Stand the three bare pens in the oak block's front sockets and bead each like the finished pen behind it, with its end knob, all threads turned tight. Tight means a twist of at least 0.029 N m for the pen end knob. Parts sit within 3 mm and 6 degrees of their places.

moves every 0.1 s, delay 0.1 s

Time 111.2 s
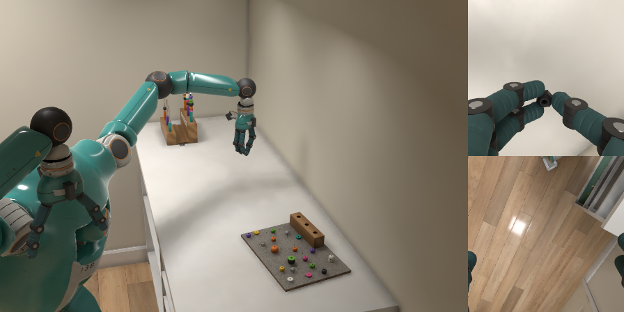C525 R415649474500600500571500571126t500425646i512574647m488574647e370628426 L508705695500600499562500579005t500513646i512491646m488491647e436639681

B469539500
B469538500
B470538500
B471537500
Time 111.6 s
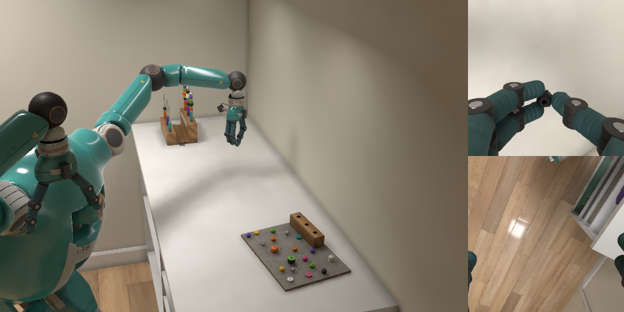C525 R407649495500600500571500571126t500425646i512574647m488574647e362628447 L500705715500600499562500579005t500513646i512491646m488491647e427639701

B472535500
B473534500
B474532500
B476530500
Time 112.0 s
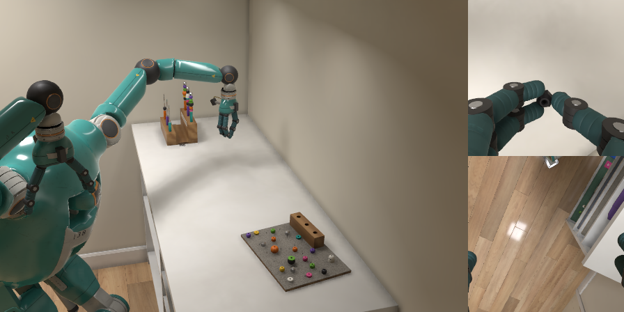C525 R400649513500600500571500571126t500425646i512574647m488574647e355628465 L493705734500600499562500579005t500513646i512491646m488491647e420639720

B477528500
B480525500
B482522500
B484520500
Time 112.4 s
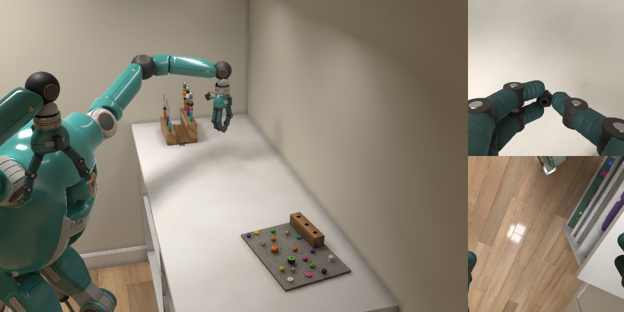C525 R394649528500600500571500571126t500425646i512574647m488574647e349628480 L487705748500600499562500579005t500513646i512491646m488491647e414639734

B487517500
B490513500
B492509500
B495506500
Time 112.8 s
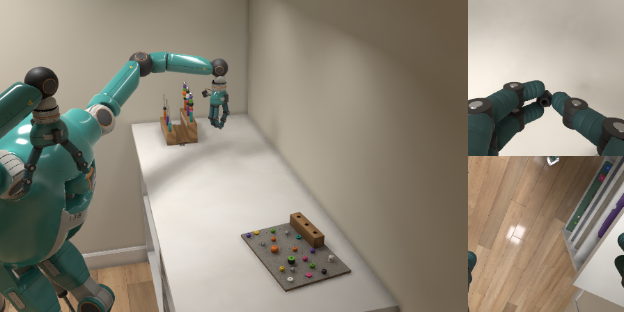C525 R391649536500600500571500571126t500425646i512574647m488574647e345628489 L484706756500600499562501579005t500513646i512491646m488491647e411639743

B497503500
hold
hold
L491495504500498500500
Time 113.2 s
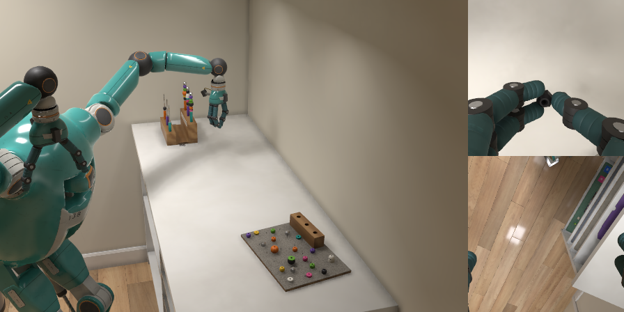C525 R390649537500600500571500571126t500425646i512574647m488574647e344628491 L483705757500600499562500579005t500513646i512491646m488491647e410639745

L480490509500495500500
L468484514500493500500
L460481517500491500500
L456479519499490500500
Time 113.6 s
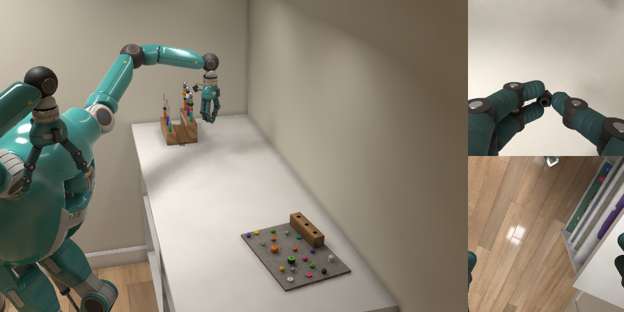C525 R390649537500600500571500571126t500425646i512574647m488574647e344628491 L473700762500600499555500584005t500513646i512491646m488491647e403632744

L454478520499490500500
L454479522499489500500e465481492
L455481524499489501500e469487494
L457486530500489501500e476492496
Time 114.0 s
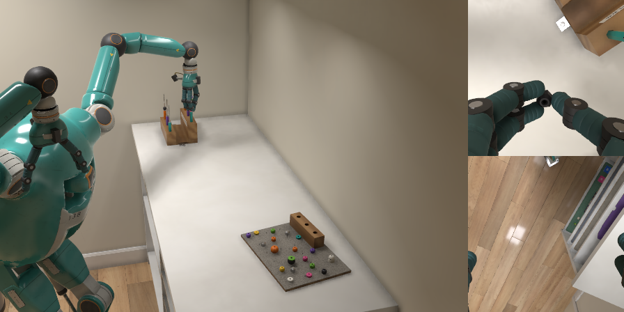C525 R390649537500600500571500571126t500425646i512574647m488574647e344628491 L452691771501600498540501592005t500513646i512491646m488491647e387620740

L460491537500488501500
L465497542499488500500
L471502545500489500500
L475505544500490501500
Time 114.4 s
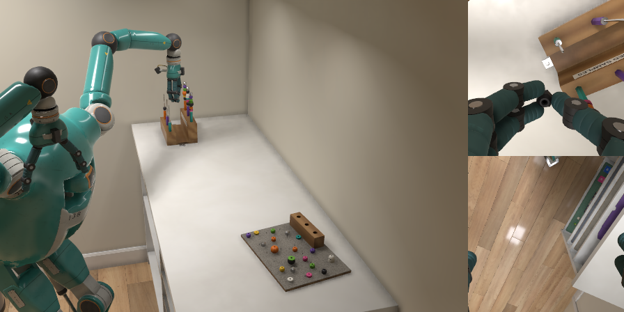C525 R390649537500600500571500571126t500425646i512574647m488574647e344628491 L436688787501600497523502597005t500513646i512491646m488491647e379619740

L478505540500492501500
L483503531500494500500
L489502520500495500500
L495501510t500494497i500504499
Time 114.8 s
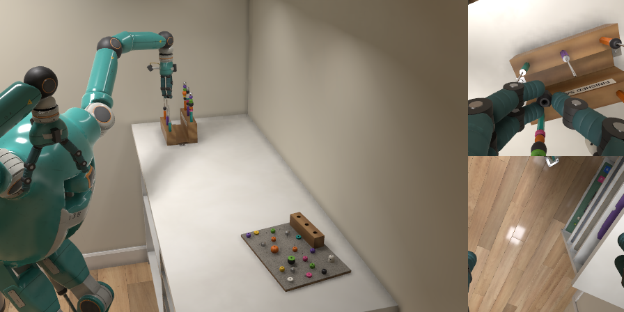C525 R390649537500600500571500571126t500425646i512574647m488574647e344628491 L427690803501600497512503599005t500513646i512491646m488491647e382625744

hold
hold
L498501506501500500500
L496502512502500500500
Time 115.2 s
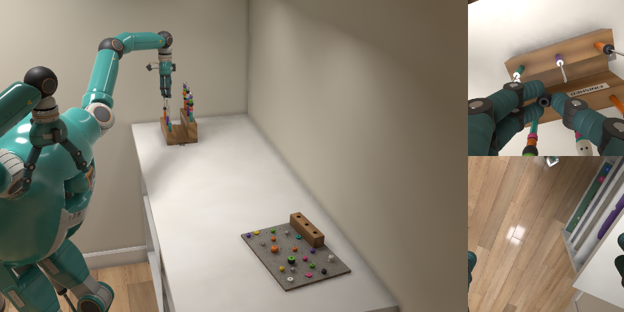C525 R390649537500600500571500571126t500425646i512574647m488574647e344628491 L426690805501600497511503599005t500513645i512490647m488491647e383626745

L496504513
L497505511501500500500
L499505506
L500506502
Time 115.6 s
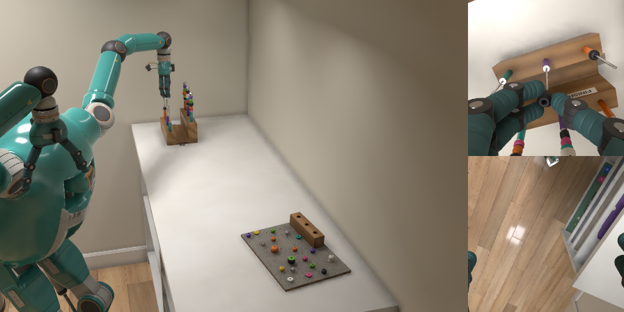C525 R390649537500600500571500571126t500425646i512574647m488574647e344628491 L424692810501600499511501599005t500513645i512490647m488491647e385629746

L500506500
L500506500
L499506500
L500506500
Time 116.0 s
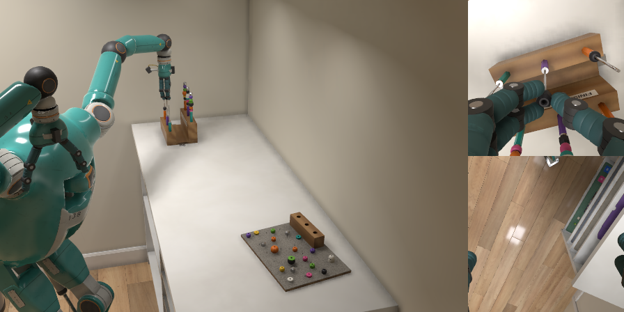C525 R390649537500600500571500571126t500425646i512574647m488574647e344628491 L424695810501600499511501599005t500513645i512490647m488491647e386629747

L500503500
hold
L500500500
hold
L500501500
L500508500
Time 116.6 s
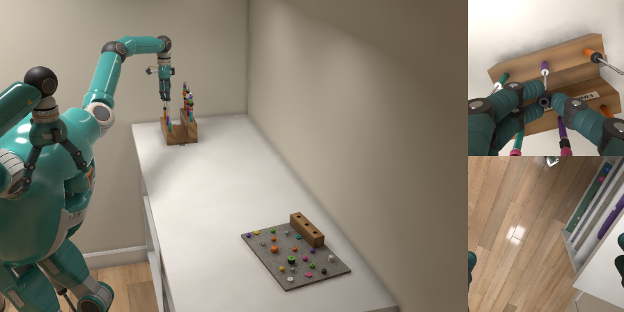C525 R390649537500600500571500571126t500425646i512574647m488574647e344628491 L424696810501600499511501599005t500513645i512490647m488491647e385630747

L500515500
L500521500
L500523500e498507503
L499524500e498507504
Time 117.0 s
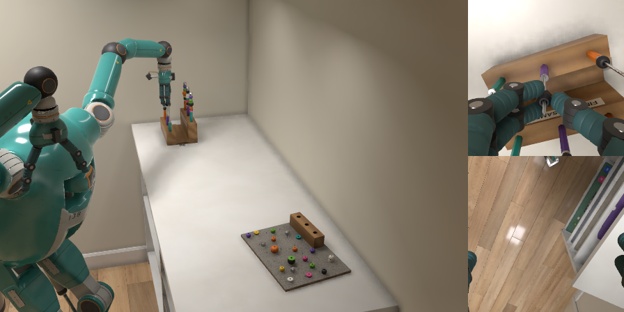C525 R390649537500600500571500571126t500425646i512574647m488574647e344628491 L424703810501600499511501599005t500513645i512490647m488491647e385631747

L499523500e500506503
L500519500
L500514500
L500507500
